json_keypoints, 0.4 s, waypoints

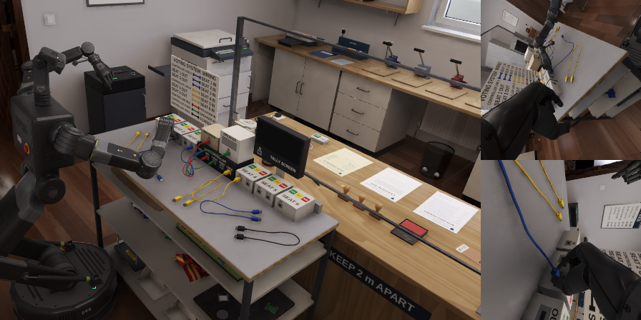R 644 -55 913, 70 5 -71, -5 100 1, 6, tips 17 33 124, 15 62 126, 7 45 63, -10 43 56, -22 42 51. L 504 401 1073, 34 0 -94, 0 100 0, 20, tips 15 -22 124, 15 -71 126, 7 -43 74, -10 -40 66, -21 -39 59. Base. Camera -500 -1743 1941, 61 62 -49, 74 -66 9
{"right": {"points": [560.0, -60.8, 998.2, 644.7, -68.3, 912.5, 643.3, -42.2, 912.8], "thumb": [17.5, 32.5, 124.0], "index": [15.4, 62.2, 125.9], "middle": [6.9, 45.2, 63.0], "ring": [-9.8, 43.0, 55.6], "little": [-21.6, 42.0, 50.9]}, "left": {"points": [462.3, 400.8, 1185.3, 503.6, 420.5, 1072.6, 503.6, 380.7, 1072.7], "thumb": [15.5, -22.5, 124.0], "index": [15.4, -71.3, 125.5], "middle": [6.6, -43.3, 73.6], "ring": [-9.6, -39.9, 65.9], "little": [-21.4, -39.0, 59.2]}, "base": [0.0, 0.0, 0.000]}

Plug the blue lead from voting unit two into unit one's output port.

{"right": {"points": [513.7, -65.7, 1035.3, 594.4, -97.5, 950.3, 600.6, -59.8, 950.6], "thumb": [16.0, 23.9, 123.9], "index": [15.4, 70.3, 124.9], "middle": [5.9, 44.3, 70.3], "ring": [-9.7, 40.9, 61.4], "little": [-21.1, 40.9, 55.0]}, "left": {"points": [460.8, 400.5, 1186.1, 502.3, 420.7, 1073.5, 502.4, 380.4, 1073.5], "thumb": [15.4, -22.5, 124.0], "index": [15.3, -71.1, 125.5], "middle": [6.6, -43.4, 73.8], "ring": [-9.7, -39.9, 65.5], "little": [-21.2, -39.0, 58.7]}, "base": [-0.1, 0.0, 0.000]}
